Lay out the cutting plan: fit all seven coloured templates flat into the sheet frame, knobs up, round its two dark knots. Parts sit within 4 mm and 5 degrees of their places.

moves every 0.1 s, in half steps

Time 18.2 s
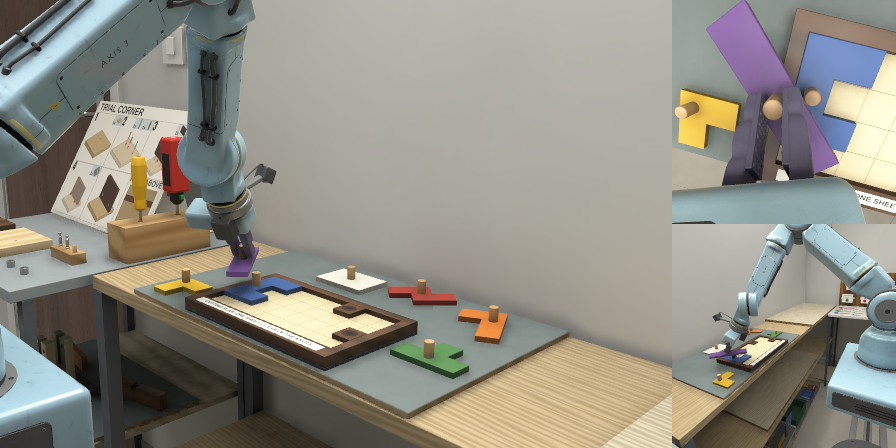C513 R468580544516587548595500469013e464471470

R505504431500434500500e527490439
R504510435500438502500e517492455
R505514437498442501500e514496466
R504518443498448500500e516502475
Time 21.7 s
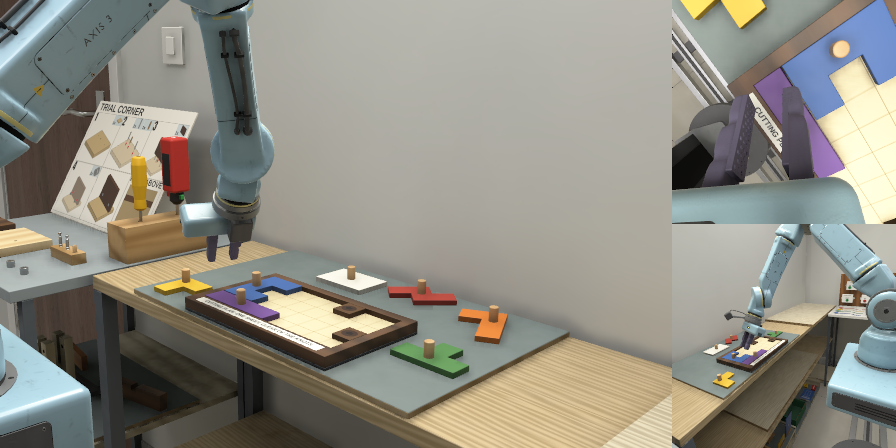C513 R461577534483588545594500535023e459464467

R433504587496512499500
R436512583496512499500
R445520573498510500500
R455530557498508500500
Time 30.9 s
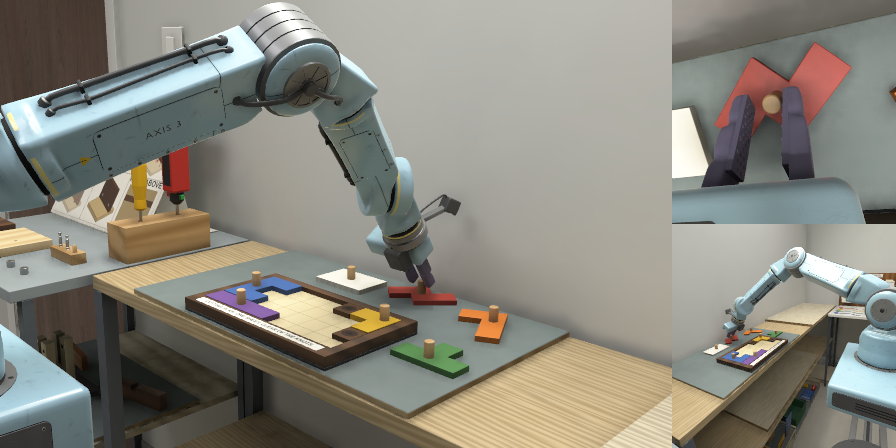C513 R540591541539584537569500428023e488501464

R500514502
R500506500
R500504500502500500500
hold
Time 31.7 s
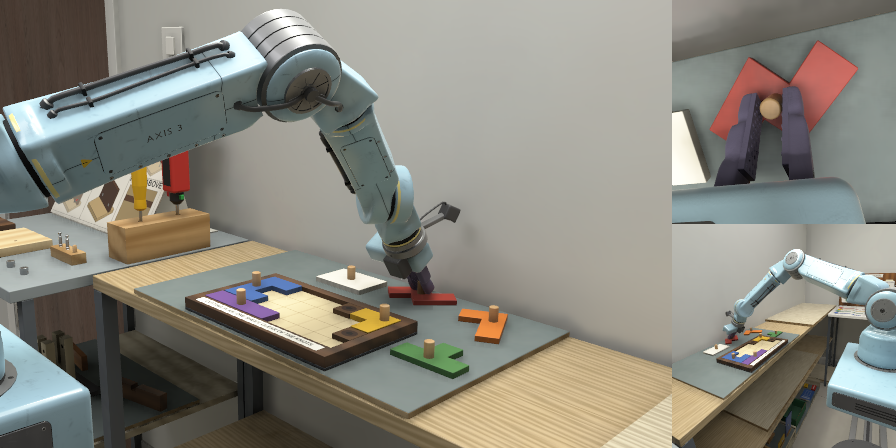C513 R540593542539584538569501428013e488502464

hold
R498496500500500500497
R496484499500502500497
R490472498500504500500
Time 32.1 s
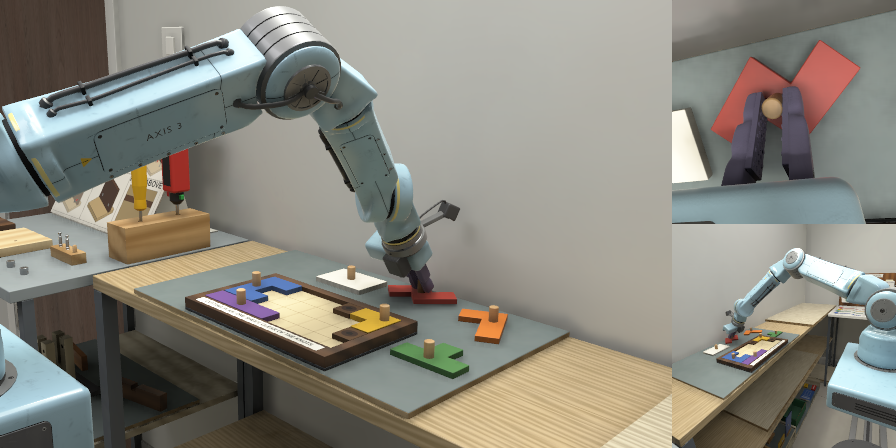C513 R540591541539584538569501428013e488501464

R469468492500512500500
R448468487500520500500
R430476483498526500500e428422548
R425488477498530500500e423432555
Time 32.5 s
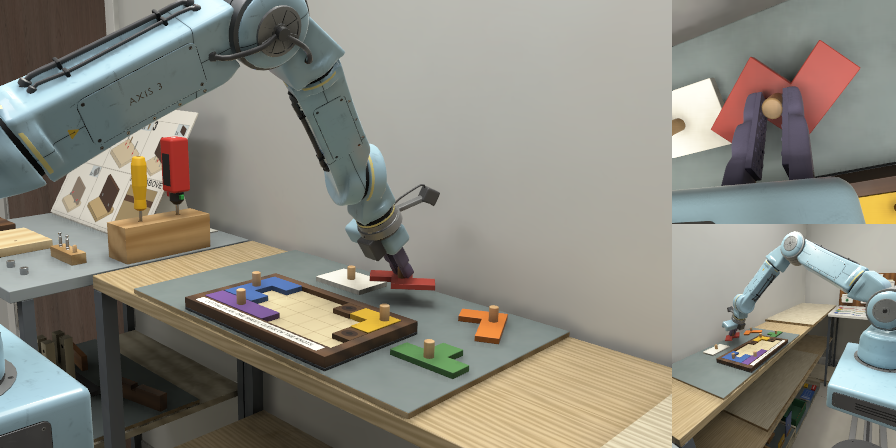C513 R532585539543584533561501421013e477487471

R421494476500534500500e410440562
R416496475500536500500
R404498472500540500500
R395502468500544500500
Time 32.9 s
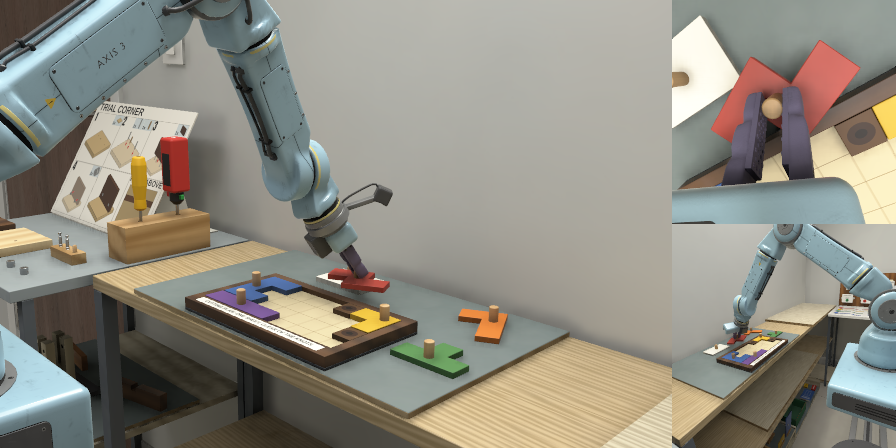C513 R514584534550584521539500408013e459475482

R392504469498542500500
R396506470498540500500
R412508472498536500500
R431508481500528500500
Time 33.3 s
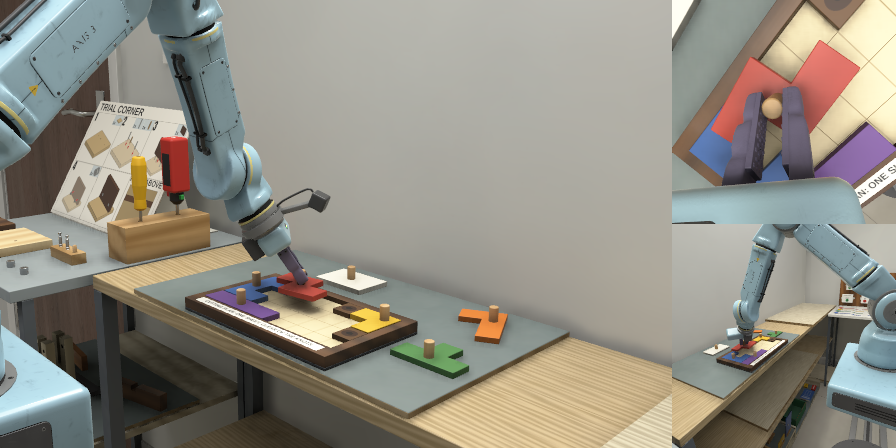C513 R489585527555584504506500400013e444470489

R452512486500520502500e478500513
R469510490498512501500e492504508
R485508494498506500500
hold
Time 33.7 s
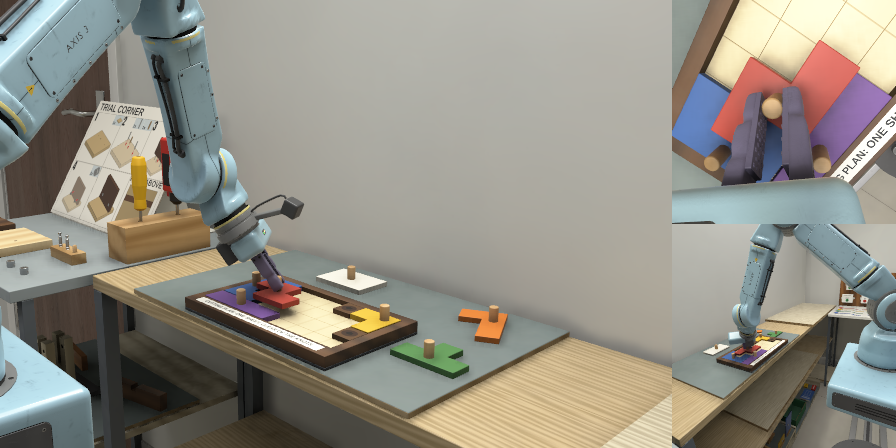C513 R482586524554584497495500400013e441471492

hold
hold
hold
R498502501
R498506501
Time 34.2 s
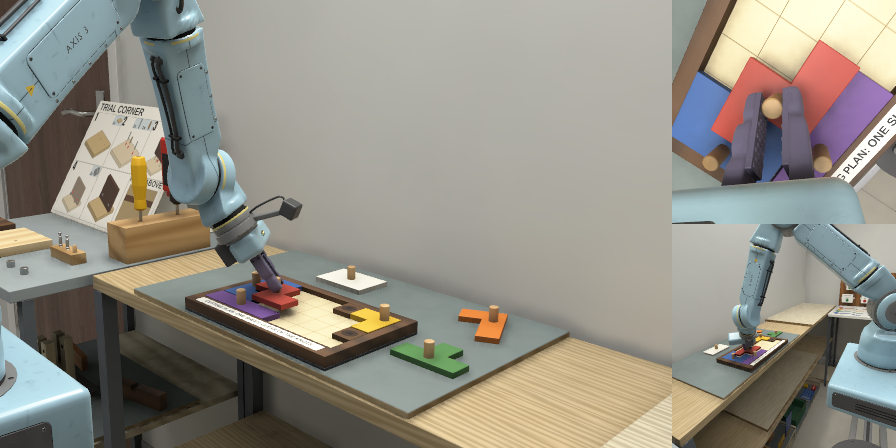C513 R482587524555584497495500400013e441471492

R500510502
R500510500
R500510500
R498508500
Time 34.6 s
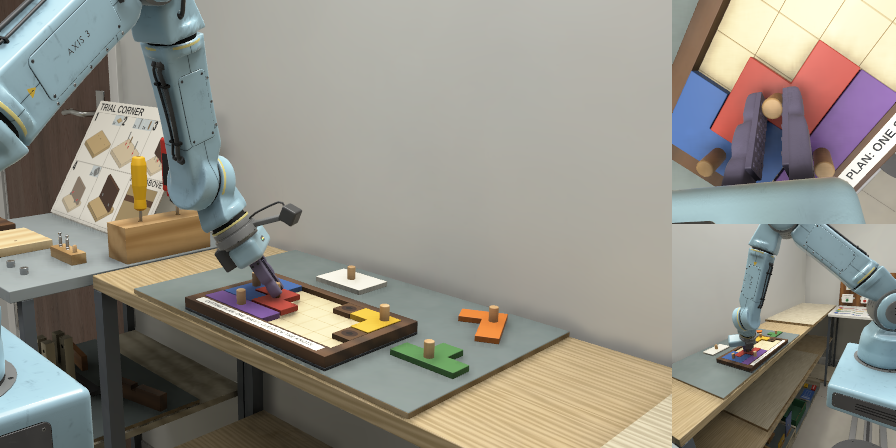C513 R482589525555584497495500400013e441472493

R496506499
hold
hold
R498502500
hold
hold
hold
R500500500
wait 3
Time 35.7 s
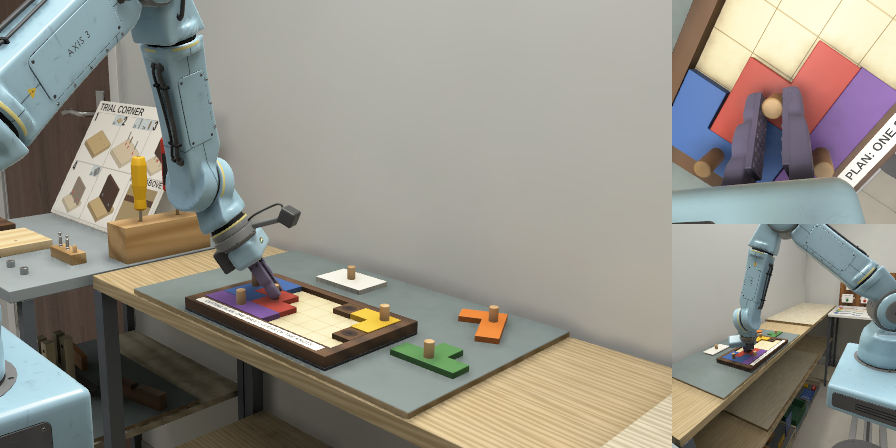C513 R481590524555584497495500400013e441473494

R500500500500500500510
hold
hold
hold
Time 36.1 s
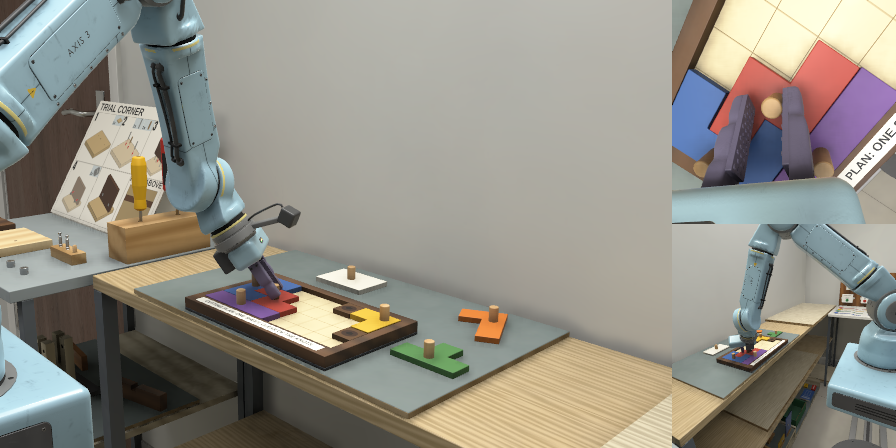C513 R481590524555584497495500400023e441473494

R500496500
R500482498
R507466489500504500500
R525450473500514500500
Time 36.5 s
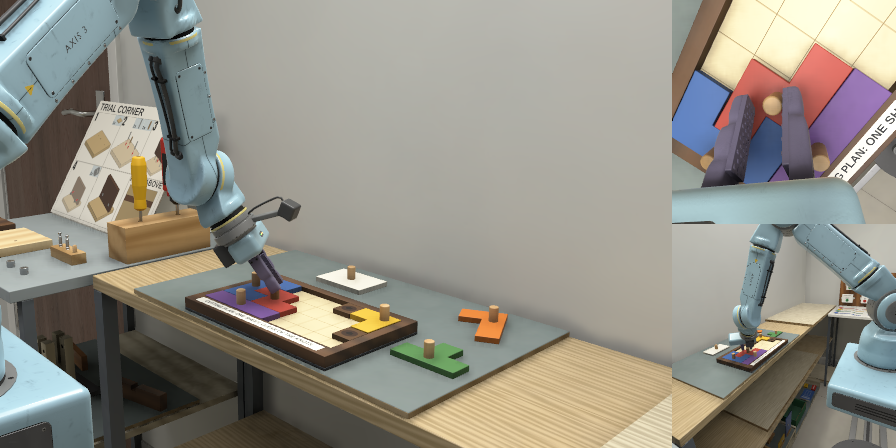C513 R482586523555584497494500400023e440470491

R548448454500526502500
R570462435501536504500
R581478423501542504500e548492454
R584492420501544504500
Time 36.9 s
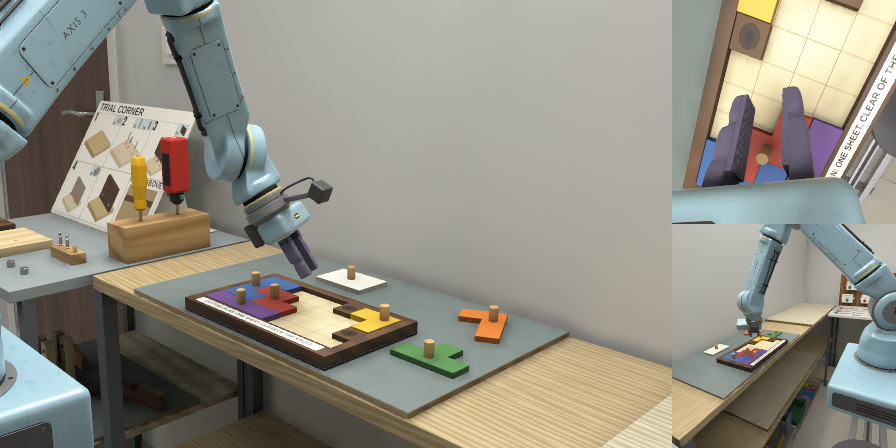C513 R496577510550585484469500405023e447465481

R586498420501546504500
R586504418501546502500
R586508420501544502500
R583512422501544502500
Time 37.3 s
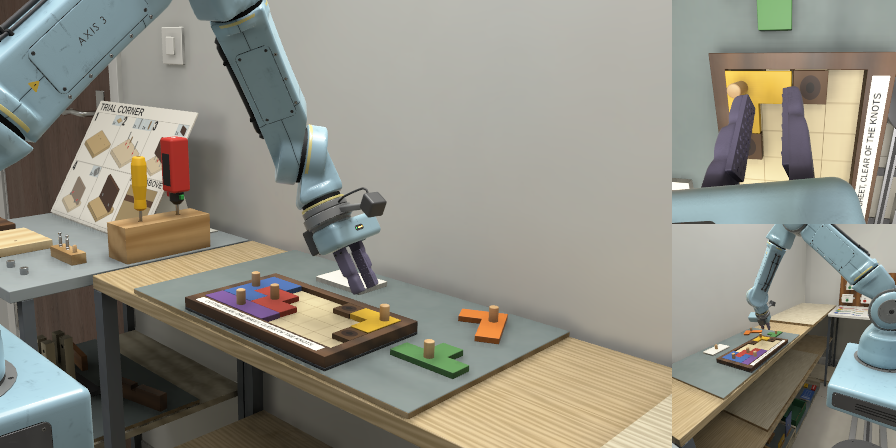C513 R514578492540586469439500421023e459468474

R580516425503542503500e562534464
R570522435503536503500e558536467
R553524451501528502500e546534479
R531524473500518500500
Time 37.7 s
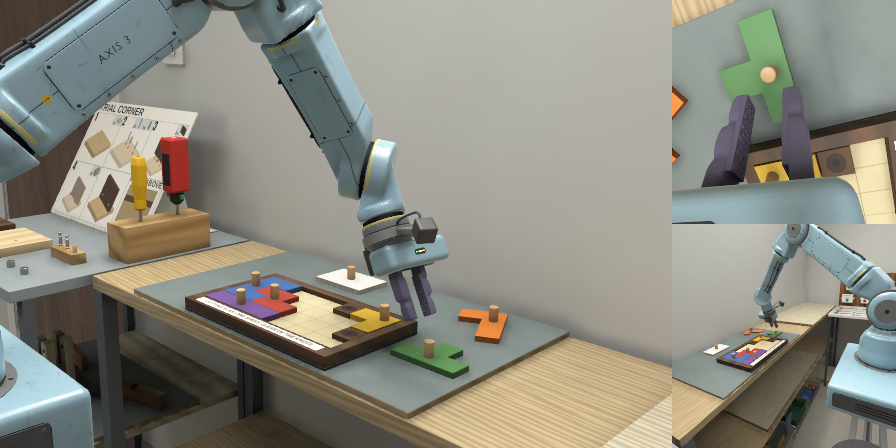C513 R529582478528588461419500441023e471476468

R516520485500510500500
R505510495
hold
R500500500
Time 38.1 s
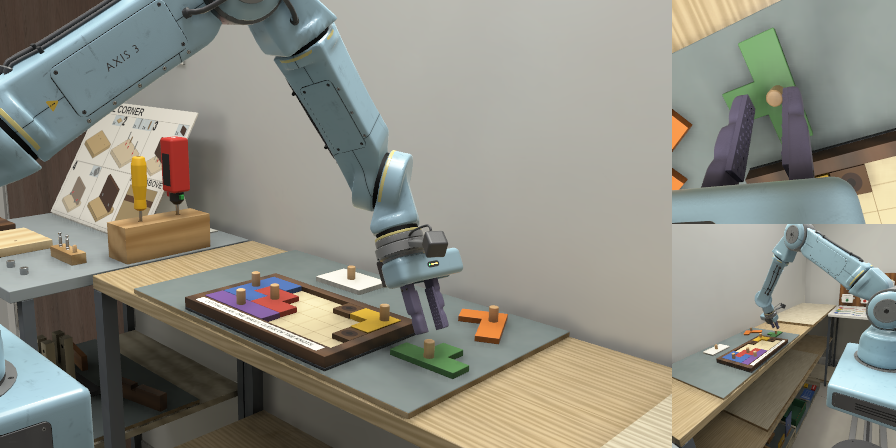C513 R532585476526588460417500445023e473478468

hold
R500502500
R500512500
R502524500500500498500
R502530500
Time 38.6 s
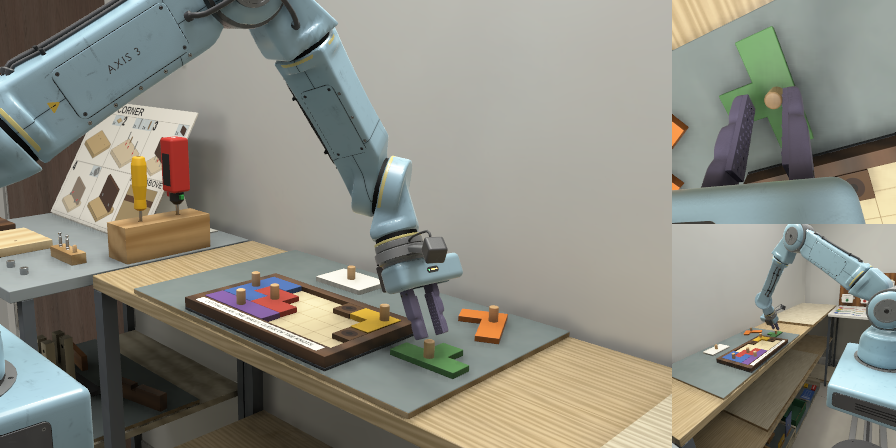C513 R532588476527588460417500445023e474480469

R502528500
R501520502
R501512502
hold
